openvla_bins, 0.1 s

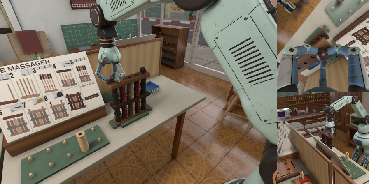R -113 -53 626, 3 85 52, -80 -29 52, 26, tips 0 -22 132, 17 10 131, -18 10 132. Base. Camera 1360, -2 -85 -53

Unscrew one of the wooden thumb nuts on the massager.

128 128 128 126 90 105 20 128 128 128 128 128 128 128 128 128 128 128 128
